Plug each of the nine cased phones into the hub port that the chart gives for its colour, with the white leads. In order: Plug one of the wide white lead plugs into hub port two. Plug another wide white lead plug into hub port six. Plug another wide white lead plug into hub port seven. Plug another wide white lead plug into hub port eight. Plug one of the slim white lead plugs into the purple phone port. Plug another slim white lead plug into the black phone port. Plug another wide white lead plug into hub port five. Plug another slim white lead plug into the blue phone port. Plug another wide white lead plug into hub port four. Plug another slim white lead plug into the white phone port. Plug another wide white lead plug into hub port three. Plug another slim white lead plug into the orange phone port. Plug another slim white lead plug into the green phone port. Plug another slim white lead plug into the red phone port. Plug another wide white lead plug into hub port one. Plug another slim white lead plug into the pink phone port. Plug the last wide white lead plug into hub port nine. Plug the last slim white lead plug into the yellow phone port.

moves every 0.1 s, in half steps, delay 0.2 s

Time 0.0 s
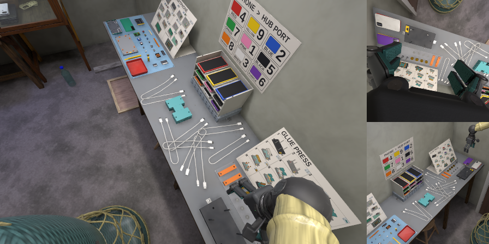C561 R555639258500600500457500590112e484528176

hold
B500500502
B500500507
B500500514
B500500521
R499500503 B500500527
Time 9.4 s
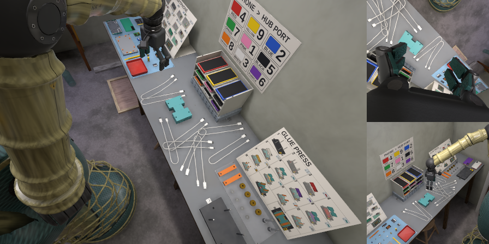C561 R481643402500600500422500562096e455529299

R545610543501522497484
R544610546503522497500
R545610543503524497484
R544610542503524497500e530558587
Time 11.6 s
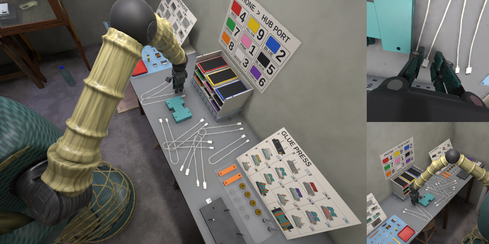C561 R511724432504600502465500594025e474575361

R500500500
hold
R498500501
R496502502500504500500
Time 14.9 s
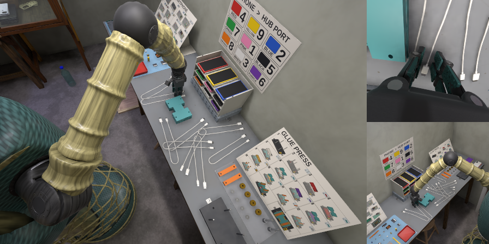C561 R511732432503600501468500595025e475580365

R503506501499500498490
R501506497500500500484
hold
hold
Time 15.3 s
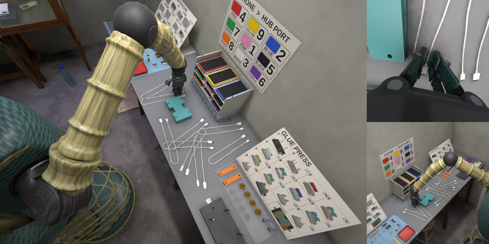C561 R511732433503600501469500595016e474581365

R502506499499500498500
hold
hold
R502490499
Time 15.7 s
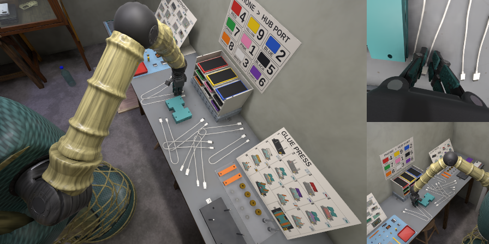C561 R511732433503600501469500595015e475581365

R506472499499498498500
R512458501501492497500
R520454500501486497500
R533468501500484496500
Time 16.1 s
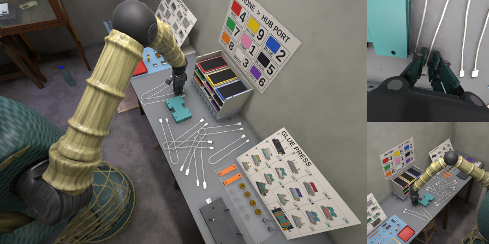C561 R512730433504600501468500595015e474579364

R543488503502484495500
R544512507501490497500
R543528507501494497500
R532530508
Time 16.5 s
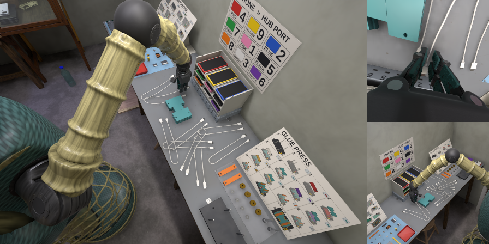C561 R519723433507600503457500590015e476576360

R518520505
R508506503
R501500502500500500500
hold
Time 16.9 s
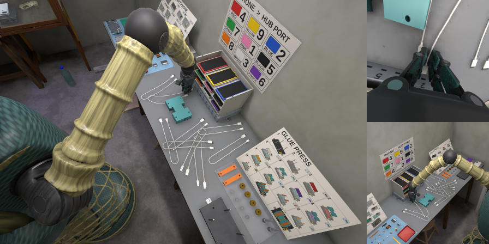C561 R525729435508600504456500590015e481582362

hold
hold
hold
R500500500
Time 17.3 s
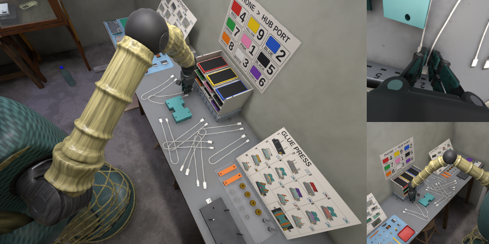C561 R526729435507600503456500590015e482582362

hold
R498500501
hold
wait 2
R501500502
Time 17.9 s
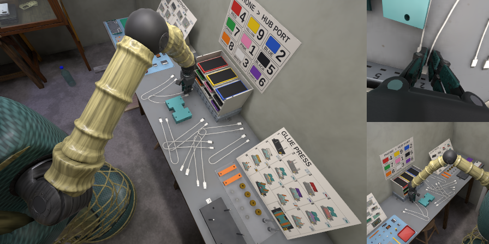C561 R525729435507600503456500590015e482582362

R501498506
R500498511
R503498512
R506500508
R508500503
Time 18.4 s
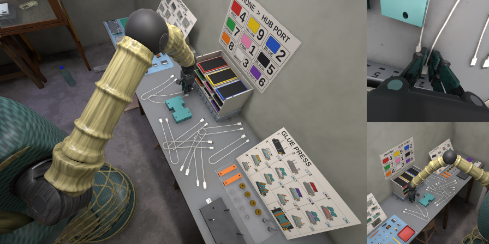C561 R525729436507600503456500590015e481583363

R507500501
R506498504
R503498503
R503498503
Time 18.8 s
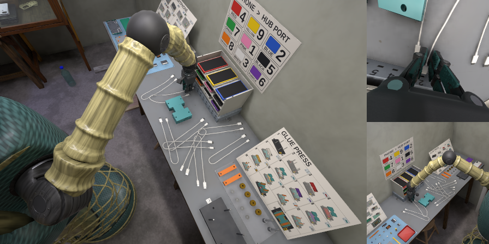C561 R527729437507600503456500590015e482584363

R503498503
R503498501
hold
hold
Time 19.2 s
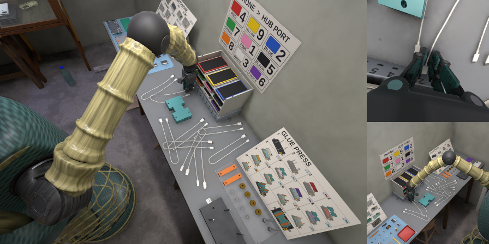C561 R528728438507600503456500590015e483585363

hold
hold
hold
hold
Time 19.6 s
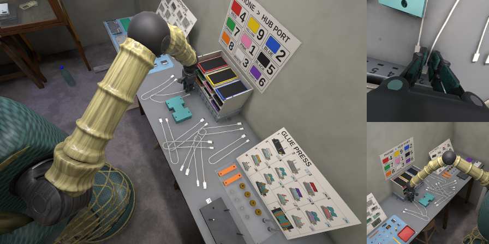C561 R528728438507600503456500590015e483585363

hold
R503498503
R506498504
R509498505
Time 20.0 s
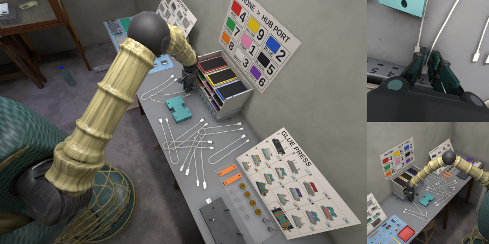C561 R528728438507600503456500590015e483585363

R509500505
R510500507503500497500
R511500506
R512498508
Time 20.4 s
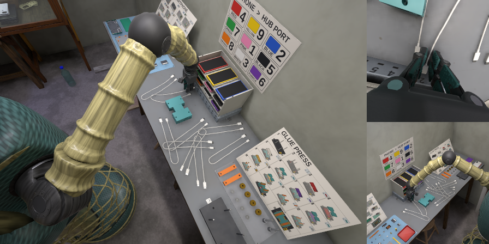C561 R529728438507600503456500590015e483585363

R514498507
R511500506
hold
hold
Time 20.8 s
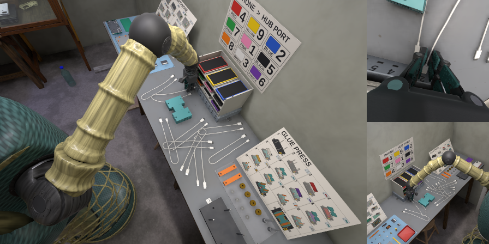C561 R530728439507600503456500590015e484586363

hold
hold
hold
hold
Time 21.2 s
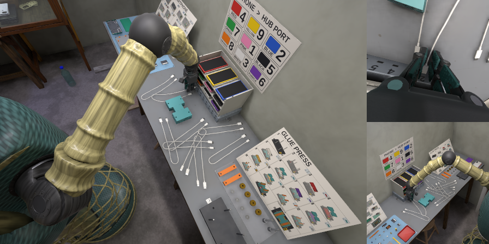C561 R530728439507600503456500590015e484586363

hold
R503500501
R497500499
hold
hold
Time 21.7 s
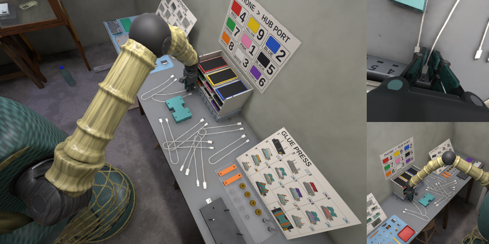C561 R530728439507600504456500590015e484586363

R497498499
hold
R495498498
R495496498
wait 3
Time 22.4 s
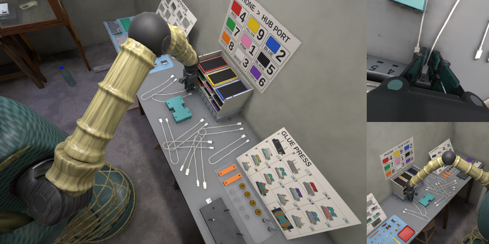C561 R530728439508600504456500590015e483585363

R497498499
hold
hold
hold
R500498500
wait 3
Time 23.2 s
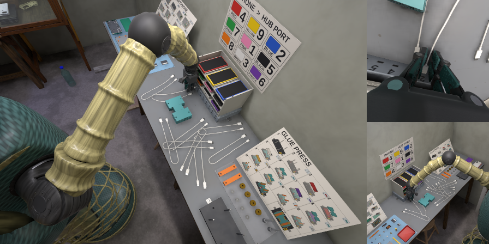C561 R530728439508600504456500590015e483585363

R500500500500500500510
hold
hold
hold
R495496498
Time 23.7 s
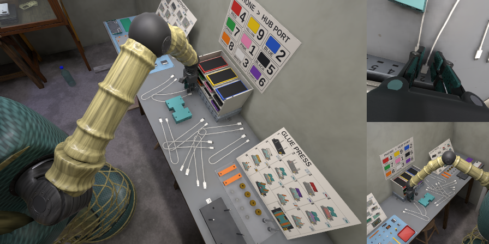C561 R530728439508600504456500590025e483585363

R483484492
R474468481
R474454457500498500500
R482452429499494503500
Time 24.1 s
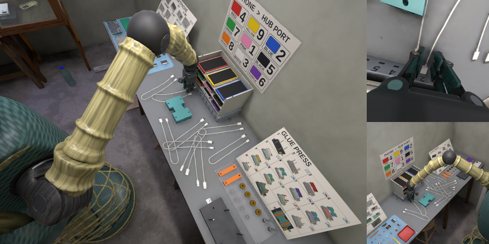C561 R529727438508600504456500590025e482584363

R505466406499490503500
R529482391497486503500
R540494386497486503500
R542496387497486503500
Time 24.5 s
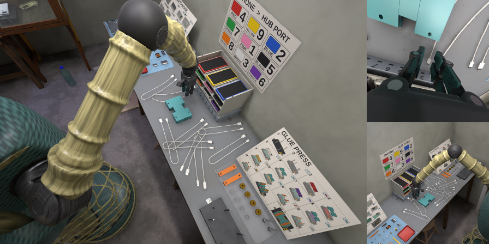C561 R526718421507600504451500587025e481571353

R543496385497486503500
R542500387496486502500
R540508393496486502500
R535518406496488502500e550498434
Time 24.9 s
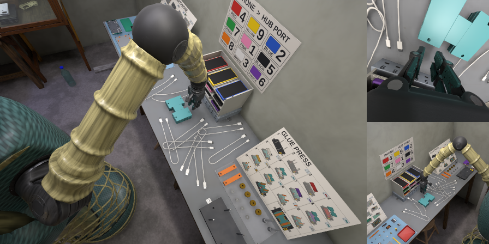C561 R536717397505600504442499581025e492564336

R525534432498492501500e544514461
R515548459498496501500e531524495
R506542484498498501500e518524512
R501526497
